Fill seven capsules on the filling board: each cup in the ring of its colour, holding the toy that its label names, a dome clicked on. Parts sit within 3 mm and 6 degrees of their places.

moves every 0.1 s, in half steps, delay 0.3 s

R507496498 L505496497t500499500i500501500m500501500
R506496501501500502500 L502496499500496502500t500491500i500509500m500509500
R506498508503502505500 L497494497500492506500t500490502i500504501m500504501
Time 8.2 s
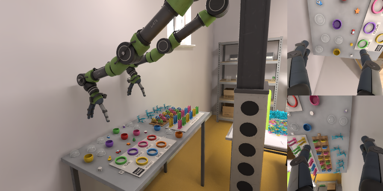C512 R481564583500600500417500556126t500425646i512574647m488574647e538478554 L428577490500600500583500444126t500575645i512426647m488426647e484489460

R508502518504502509500 L488490497500482510500t500481505i500514504m500514504
R507502529507504514500 L479488495500472516500t500497499i500504499m500504499
R509504537510506517500 L473482493499462520500i500502499m500502499
R509502539512506517500 L471482493501458523500t500505497i500498498m500498498
R510500542512506517500 L474480489501458521500t500499500i500501500m500501500
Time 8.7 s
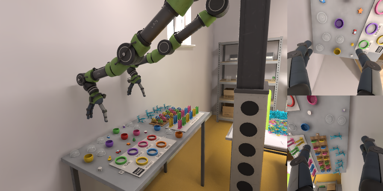C512 R480565585497600501418497556126t500425646i512574647m488574647e540480554 L426576489496600500586503450109t500561649i512435649m488435649e485490459

R513498540512506519500 L476478490501458521500t500480502i500515502m500515502
R515496539512506519500 L479476486501458519500t500499499i500502499m500502499
R519494538512506519500 L481474487502456517500t500491501i500507501m500507501
R520490536512506517500 L485474486502456515500t500510498i500494498m500494498
R524486535512506517500 L487472486503456513500
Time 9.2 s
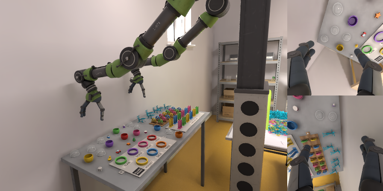C512 R482565595483598511422480559126t500425646i512574647m488574647e551493553 L418572488480598496596519481092t500553647i512444648m488444648e489496455

R527484533512506517500 L491474485503458513500
R530482530514506518500 L494472484503458511500
R530480528515506516500 L498472483503458511500
R533476527515506516500 L500468482504456509500
R535474525515506516500 L504468483506456508500
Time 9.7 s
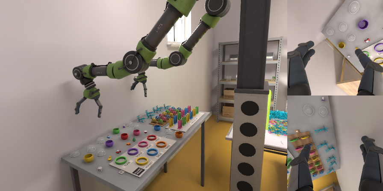C512 R485563602472594519428466560126t500425646i512574647m488574647e558500552 L415567485473596490596528510107t500562646i512439647m488439647e491499452

R538472522515506516500 L506468483506456508500
R540470520515506516500 L510468484507458506500
R543466517515506516500 L512468484507458504500
R546464515515506516500 L516466483507458504500
R547462512515506516500 L518468484510458502500
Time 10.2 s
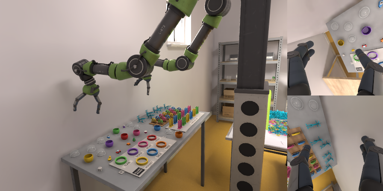C512 R492558608462587530435452559126t500425646i512574647m488574647e569508548 L415561481471595485585532541108t500563646i512438646m488438646e495504448

R549458510515506516500 L522466485510460500500
R551456509515506516500 L526466486510460500500
R552454505515506514500 L528464486511460499500
R553452503515506514500 L530466487511460497500
R556450499517506515500 L532464489511462497500
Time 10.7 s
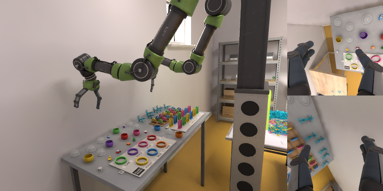C512 R501549611454579541444438556126t500425646i512574647m488574647e579515543 L419554478475595483568530567108t500563645i512438646m488438646e500508444

R556446497517506515500 L535464490512462495500
R559444494517506515500 L537462491512462495500
R562442491517506515500 L539462491512462493500
R563442487517506515500 L543462492514464493500
R564438485517508513500 L545462495515466491500
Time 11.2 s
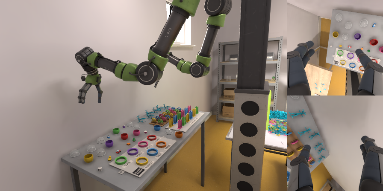C512 R513539612448568552454426550126t500425646i512574647m488574647e590519536 L425547476482597484546523586108t500563645i512438646m488438646e505512441

R564436483517508513500 L547462495515466491500
R565434479517508513500 L549460496515466489500
R565434477516506512500 L550460498515468489500
R564432475516506512500 L552460498516470487500
R553442476514506510500 L544466498513476489500
